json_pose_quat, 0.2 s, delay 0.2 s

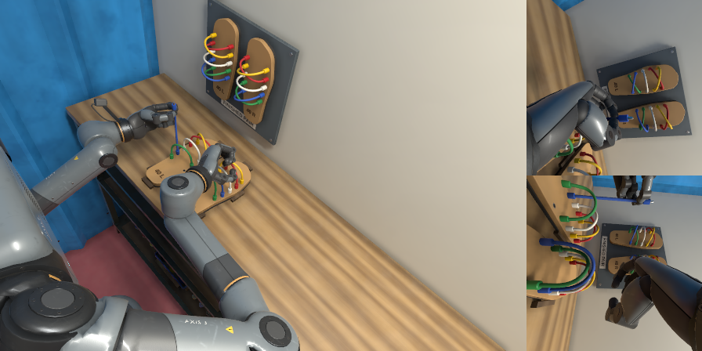R 558 0 137, 84 -23 -50, 42 86 31, 8, tips 17 29 108, 25 63 109, 6 43 75, -13 40 66. L 517 211 189, 76 -61 25, -65 -67 36, 0, tips 18 -37 107, 24 -50 108, 6 -44 65, -13 -41 58. Base. Camera 166 -424 779, 51 42 -75, 75 -65 15
{"right": {"position": [0.558, 0.000, 0.137], "rotation": [0.500, 0.268, 0.823, 0.024], "gripper": 0.008, "thumb": [0.017, 0.029, 0.108], "index": [0.025, 0.063, 0.109], "middle": [0.006, 0.043, 0.075], "ring": [-0.013, 0.040, 0.066]}, "left": {"position": [0.517, 0.211, 0.189], "rotation": [0.398, 0.608, -0.089, 0.681], "gripper": 0.000, "thumb": [0.018, -0.037, 0.107], "index": [0.024, -0.050, 0.108], "middle": [0.006, -0.044, 0.065], "ring": [-0.013, -0.041, 0.058]}, "base": [0.000, 0.000, 0.000]}

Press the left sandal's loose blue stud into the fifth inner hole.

{"right": {"position": [0.559, 0.000, 0.137], "index": [0.026, 0.064, 0.109], "ring": [-0.013, 0.040, 0.067]}, "left": {"position": [0.517, 0.211, 0.190], "gripper": 0.019, "thumb": [0.017, -0.020, 0.108], "index": [0.027, -0.073, 0.108], "middle": [0.006, -0.043, 0.075], "ring": [-0.013, -0.040, 0.067]}}
